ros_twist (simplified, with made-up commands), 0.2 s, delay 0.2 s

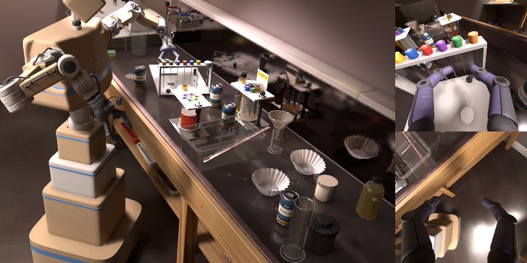R 414 -418 250, 54 17 -82, 3 -98 -18, 84, tips 0 -51 146, 0 50 146. L 281 518 162, 38 -85 -36, -92 -35 -16, 34, tips 0 25 146, 0 -25 147. Base. Camera 970 -1658 1059, -19 84 -50, 96 26 7

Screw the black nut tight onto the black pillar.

right_twist: {linear: {x: 0.000, y: 0.000, z: 0.000}, angular: {x: 0.00, y: 0.00, z: 0.00}}
right_gripper: {position: 0.084}
right_thumb: {thumb_x: 0.000, thumb_y: 0.000, thumb_z: 0.000}
right_index: {index_x: 0.000, index_y: 0.000, index_z: 0.000}
left_twist: {linear: {x: 0.006, y: -0.007, z: -0.098}, angular: {x: 0.28, y: 0.32, z: -0.07}}
left_gripper: {position: 0.034}
left_thumb: {thumb_x: 0.000, thumb_y: 0.000, thumb_z: 0.000}
left_index: {index_x: 0.000, index_y: 0.000, index_z: 0.000}
cmd_vel: {linear: {x: 0.000, y: 0.000}, angular: {z: 0.00}}
